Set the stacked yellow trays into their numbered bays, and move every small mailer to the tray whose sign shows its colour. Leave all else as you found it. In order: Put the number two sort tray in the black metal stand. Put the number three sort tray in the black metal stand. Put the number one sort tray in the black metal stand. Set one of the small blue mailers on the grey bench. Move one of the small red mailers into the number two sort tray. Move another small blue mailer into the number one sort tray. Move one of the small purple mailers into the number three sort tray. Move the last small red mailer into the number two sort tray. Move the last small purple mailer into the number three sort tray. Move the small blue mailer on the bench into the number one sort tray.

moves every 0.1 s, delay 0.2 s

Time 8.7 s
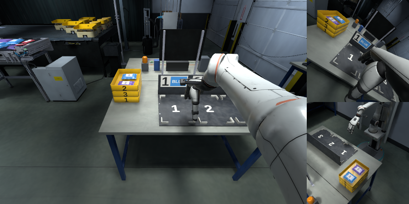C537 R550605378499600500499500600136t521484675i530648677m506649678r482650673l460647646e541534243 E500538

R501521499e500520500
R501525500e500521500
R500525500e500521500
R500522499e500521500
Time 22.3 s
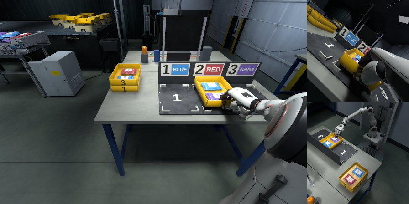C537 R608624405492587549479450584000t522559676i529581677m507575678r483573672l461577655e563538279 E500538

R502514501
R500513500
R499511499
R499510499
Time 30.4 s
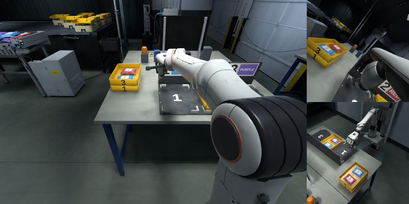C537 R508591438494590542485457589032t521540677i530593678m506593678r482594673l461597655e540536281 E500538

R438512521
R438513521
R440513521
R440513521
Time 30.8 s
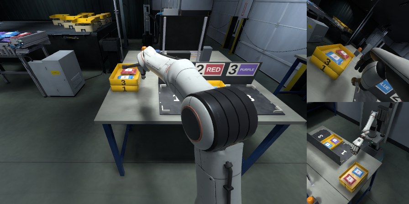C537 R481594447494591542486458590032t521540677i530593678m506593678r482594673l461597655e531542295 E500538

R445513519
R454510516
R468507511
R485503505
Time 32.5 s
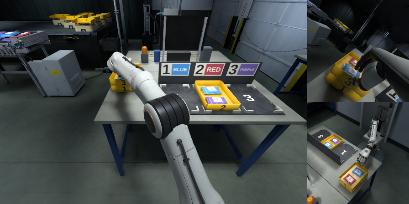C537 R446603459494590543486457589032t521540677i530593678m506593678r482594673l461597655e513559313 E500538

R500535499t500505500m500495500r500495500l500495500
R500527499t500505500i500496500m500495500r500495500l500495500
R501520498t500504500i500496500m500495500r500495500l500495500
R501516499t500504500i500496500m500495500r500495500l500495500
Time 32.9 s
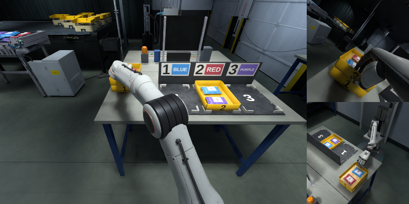C537 R446615459494590543487457589023t521545677i530589678m506588678r482589673l461592655e512560313 E500538

R501509499t500505500i500496500m500495500r500495500l500495500
Rt500505500i500496500m500495500r500495500l500495500
Rt500505500i500496500m500495500r500495500l500495500
Rt500505500i500501500m500495500r500495500l500495500
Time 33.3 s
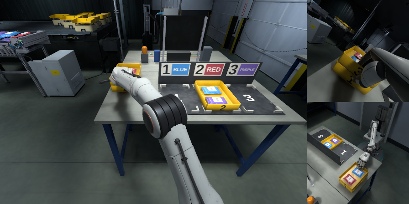C537 R446621458494590543487457589012t522551677i530585678m506582678r482582673l461585655e512561314 E500538

Rt500505500m500495500r500495500l500495500
Rt500505500i500502500m500499500r500496500l500499500
Rt500506497i500496499m500498498r500498500l500499500
Rt502521491i500487496m500494496r500497499l501498499
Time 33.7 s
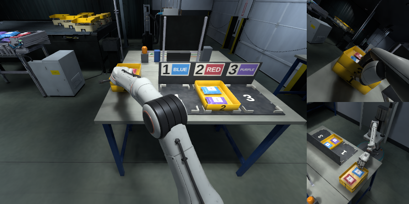C537 R446620459494590543487457589004t522556677i530585678m506578679r482576673l460580655e512561314 E500538

Rt504534484i499480493m500489495r501497498l501497499
R501498499500500501500t504537482i499480492m501488494r501496498l501496499
Rt504535483r501495498l501497499
Rt504535483m501488494r501493497
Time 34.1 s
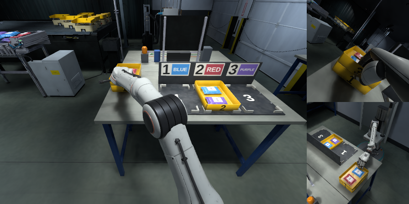C537 R446621458494590542487457589000t522560675i530581677m505577678r482576673l461580655e512561314 E500538

Rl501497499
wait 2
R501497499
R501493499
R501486499
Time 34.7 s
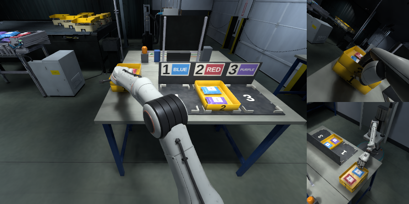C537 R446621458494591542486458590000t522560675i530581677m506577678r482575673l461579655e512560314 E500538

R501477499
R501472499
R501469500
R502470500
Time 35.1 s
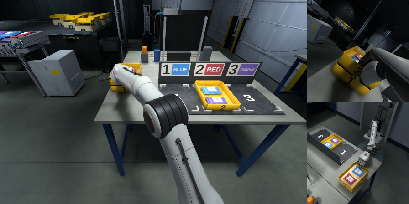C537 R446617458494591541487458590000t522560675i530581677m506576677r483575673l461579655e512560314 E500538

R502481499503501500500
R501491500t503535483i498480492m500490495r500497498l500499500
hold
R501497500504500500500
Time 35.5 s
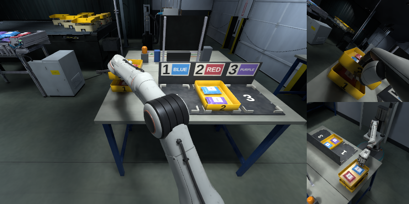C537 R446607458494591541487459590000t523560675i530581677m506576677r483573672l461578654e513559313 E500538

hold
hold
R507490487503499499500
R515484474
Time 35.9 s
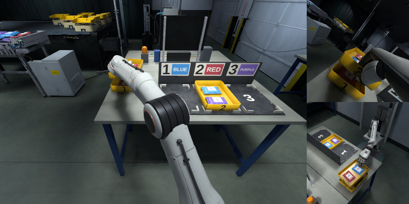C537 R446607458494591542488458590000t522560675i528581677m505576677r482574672l461577655e513559313 E500538

R521475462504499499500
R523475458503499499500
R524476454502498499500
R525476455502498499500
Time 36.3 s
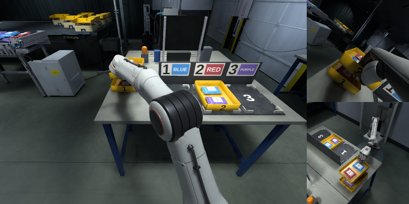C537 R453601446494590544486456588000t522560675i528581677m505576677r482574672l461577655e521546298 E500538

R526476454502498498500
R525475454t503534484l500498500
R525475454501499499500
R526476455502498499500
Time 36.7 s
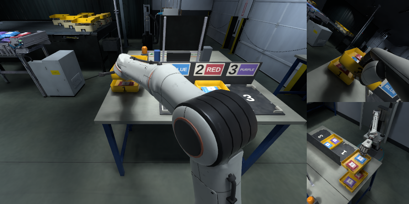C537 R462593430493589546483454587000t522560675i528581677m505576677r482574672l461577655e529538284 E500538

R530478456t502534484l500500499
R535480460501499498500
R542484466501499498500
R548488471
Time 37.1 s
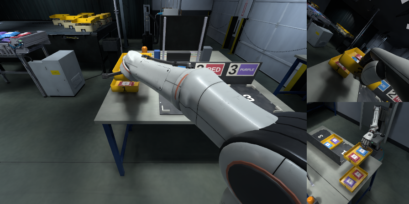C537 R473583411493588547481453586000t522560675i528581677m505576677r482574672l460577655e541533264 E500538

R552494480501499499500
R554498487
R551501495
R547503499
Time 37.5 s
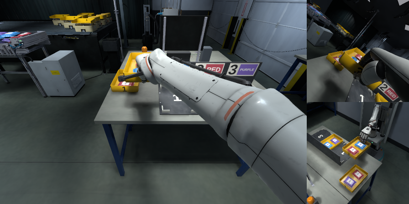C537 R493579399493588547479453586000t522560675i528581677m505576677r482574672l460577654e549534247 E500538

R544504501
R545505501
R545504501
R547505501
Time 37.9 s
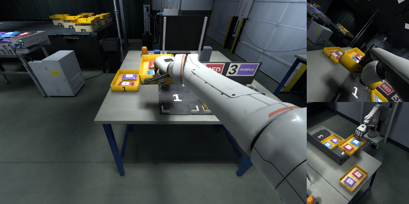C537 R512581398493589546478454586000t522560675i528581677m505576677r482574672l460578654e547535240 E500538

R549506501
R551507501
R553506501
R553505501
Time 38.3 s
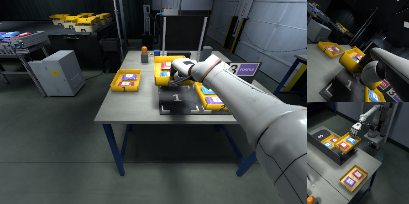C537 R532584399492589546478454586000t522560675i528581677m505576677r482574672l460578654e542535240 E500538

R553506501t501534484i500479491m502490495l501498500
R553507501502501499500
R554507501
R554506501
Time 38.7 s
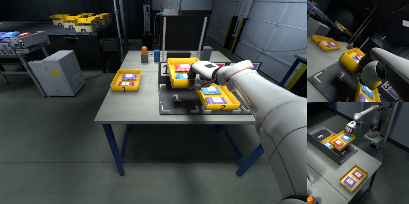C537 R555588401492588546478453586000t522560675i528581677m505576677r482574672l460577654e540534247 E500538

R555506501
R553506501
R554506501
R554507501
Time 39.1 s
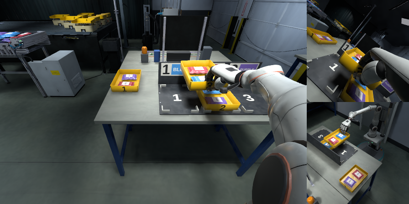C537 R579592402493588546478453586000t522560675i529581677m506576678r482574672l460577655e543533258 E500538

R554507501
R553506500
R554506500
R554506501
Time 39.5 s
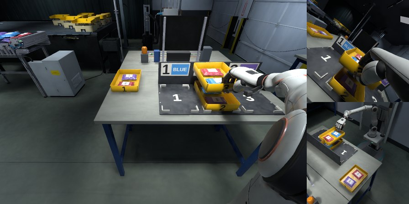C537 R603595403493588546478454586000t522560675i529581677m506576678r482574672l460577655e553534269 E500538

R554507501
R553506501
R553506501t500533484r501497499l502498499
R552506501
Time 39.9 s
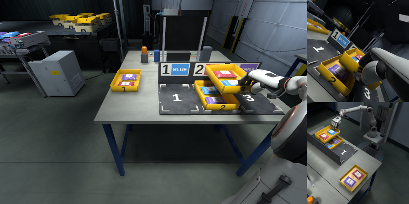C537 R629600404493589546478454586000t522560675i529581677m506576678r482574672l460577655e571541282 E500538

R553506500
R553506500
R552508501
R547517501
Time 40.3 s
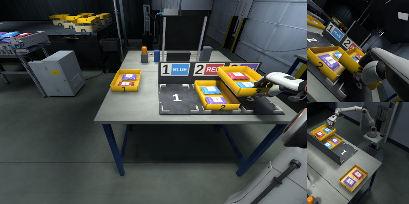C537 R650603405493589545478454586000t522560675i529581677m506576678r483574672l461577655e584548288 E500538

R538529501
R524533501
R510530500
R502518500
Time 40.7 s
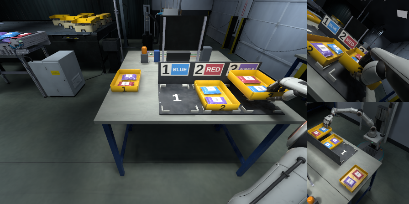C537 R670612406493589545478454586000t522560675i529581677m506576677r483574672l461577654e600564294 E500538

hold
hold
R498496499
hold
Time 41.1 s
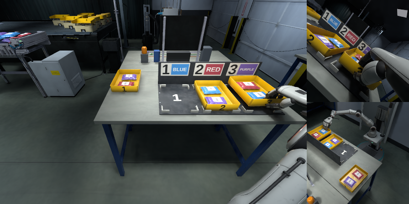C537 R674622406493588546479454586000t522560675i529581677m506576677r483574672l461577654e603567295 E500538

R499499499
R498503498502500500500
R498508496502500501500
R498510497
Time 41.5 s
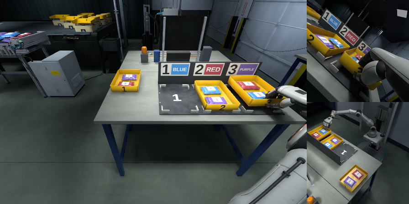C537 R673622406493588546479454586000t522560675i529581677m506576677r483574672l461577654e603567295 E500538

R499510498
R499510499502500500500t499533485
R499509499
R499508499
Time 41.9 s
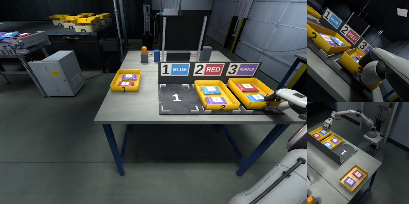C537 R673627405493589546479454586000t522560675i529581677m506576677r483574672l461577654e603567295 E500538

R499507498
R499505497
hold
hold
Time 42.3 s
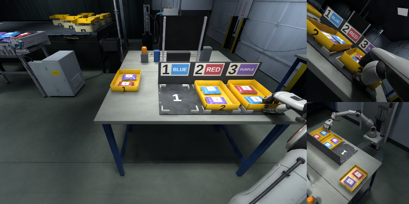C537 R673632405493589546479454586000t522560675i529581677m506576678r483574672l461577654e604568295 E500538

R500499498499500499500t499523490i500484494m500493496l500499500
Rt500507498i500495499m500498499r500499500
R499498498t500499500i500501500m500501500r500501500l500501500
R499497497t500499500m500501500r500502500l500502500
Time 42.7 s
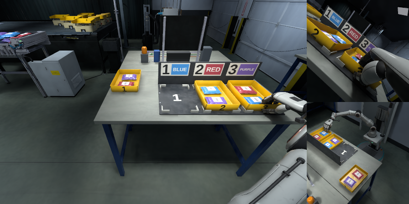C537 R673632406492589544479455587000t522560675i529582677m506576678r483574672l461577655e604569296 E500538

Rt500498500i500501500m500502500r500502500l500502500
R500494498t500498499i500501499m500502499r500502500l500502500
R500482498t499491500i500506500m500508500r500508500l500508500
R498467498t499485501i500514500m500513500r500510499l500514500
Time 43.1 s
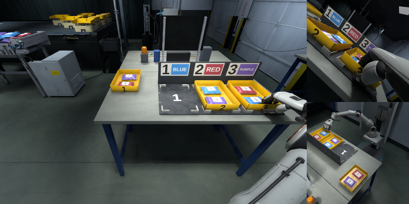C537 R673632405493589544479455587003t522558676i529584678m506579678r483576672l461579655e603568295 E500538

R490454501t499485501i500515500m500512500r500511500l500513500
R479449505500501500500i500507500r500511500l500510500
R461457509i500499500r500508501
R446473512i500495500
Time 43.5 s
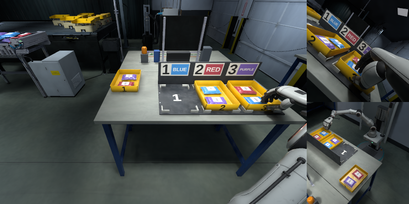C537 R671619406493589545479454587028t521544676i529597677m506591678r483586672l461591655e601565294 E500538

R439486515i500495500
R436490516500501501500l500501500
R436492515499501501500
R437493515
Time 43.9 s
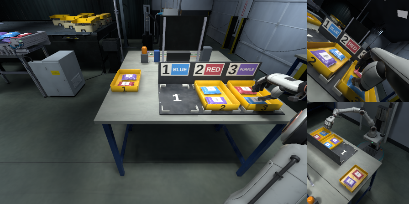C537 R651606411493589545480454587032t521541676i529594677m506593678r482594673l461596655e586551291 E500538

R436492515500500500500
R437493515
R437492515500500500500
R437492515499501501500
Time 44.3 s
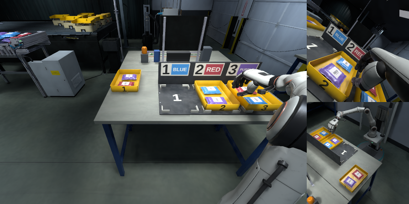C537 R623604417494589545482455587031t521540676i529593677m506593678r483594673l461597655e569541286 E500538

R436492515
R436492515
R437492515500500500500
R437492515
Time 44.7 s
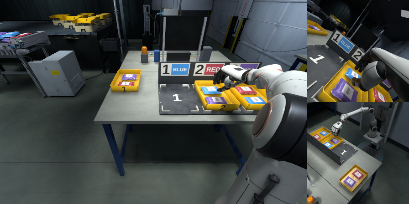C537 R596601424494590544484456588031t521540676i529593677m506593678r483594673l461597655e557537281 E500538

R436492515501501501500
R437492515
R437492515500500500500
R438493515500500500500
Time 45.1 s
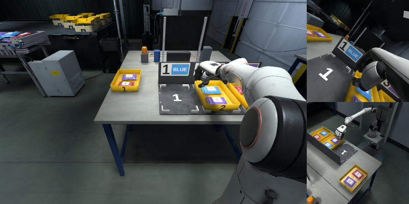C537 R568598430494590543485457589031t521540676i529593677m506593678r483594673l461597655e550535278 E500538

R439493515
R442492514501501501500
R444493513
R447495513
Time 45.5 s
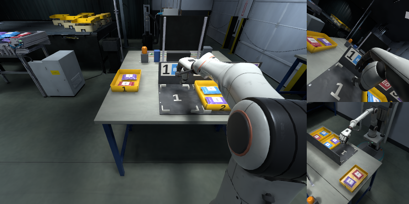C537 R541596437495590543486457589031t521540676i529593677m506593678r483594673l461597655e546535279 E500538

R448498513500500501500
R448500512
R444503512
R441508513
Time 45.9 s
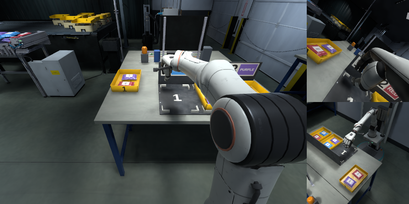C537 R518594442495591542487458590031t521540676i529593677m506593678r483594673l461597655e541537284 E500538

R441512514
R441516515501500501500
R442519514
R442522514
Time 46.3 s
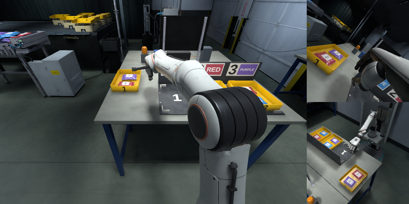C537 R492598448495591542487458590031t521540676i529593677m506593678r483594673l461597655e534541294 E500538

R443524514
R444525514
R449523513
R458518511
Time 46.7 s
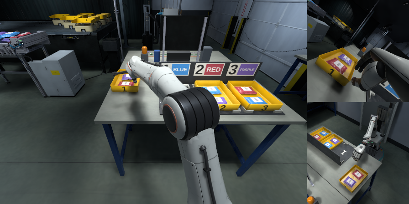C537 R466608454495591542487458590031t521540676i529593677m506593678r483594673l461597655e522549305 E500538

R471512508
R486505504501500501500
hold
hold
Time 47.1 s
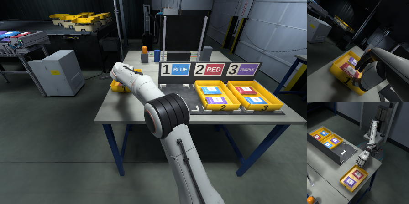C537 R447616459495591542487458590031t521540676i529593677m506593678r483594673l461597655e512560314 E500538

hold
R502515498t500501500m499498500r500497500l500497500
R503529497501499501500t500503500i501497500m499496500r500495500l500495500
R502533497m500496500r500495500
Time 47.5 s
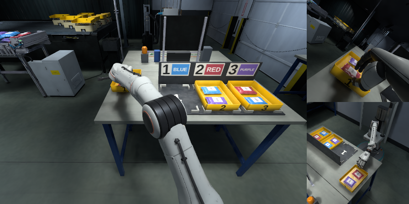C537 R446617459495590543487457589031t521540676i529593677m506593678r483594673l461597655e511561314 E500538

R502527498t500503500m500495500r500495500l500495500
R501521499t500503500i500497500m500495500r500495500l500495500
R501516499m500495500r500495500l500495500
R501507499t500503500i500497500m500495500r500495500l500495500
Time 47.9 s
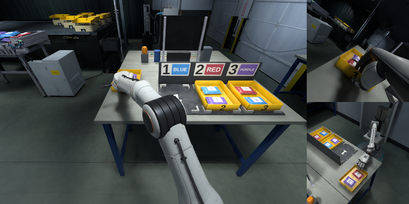C537 R446629458494590543487456589025t521543676i530590677m506589678r483588673l461592655e511562315 E500538

R501502499t500503500i500497500m500495500r500495500l500495500
Rt500502501i500497501m500495500r500495500l500495500
Rt500502501i500497501m500495500r500495500l500495500
Rt500503501i500496500m500495500r500495500l500495500
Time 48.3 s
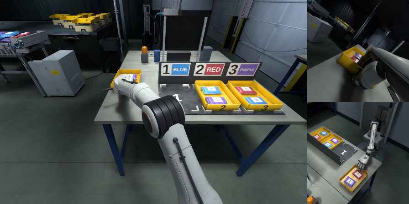C537 R446634459494590543487456589015t522548676i530586678m505581678r483581673l461584655e511563316 E500538

Rt500504500i500494500m501500500r500495500l501500500
Rt499505500i500494500m500501500
Rt499505500i500494500
Rt500505500i500500499r500500499l500501500
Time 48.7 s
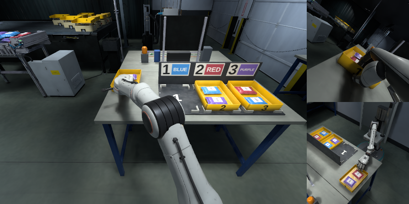C537 R446634459494590543487457589007t522552677i530582678m506578678r482576673l460580655e511563316 E500538

Rt501507498i499494498m500497499r500498499
Rt502522491i499486495m501493497r500497499l500499500
Rt504535483i498478491m501490495r501495498
Rt505539481i498477490m501491495r501494498
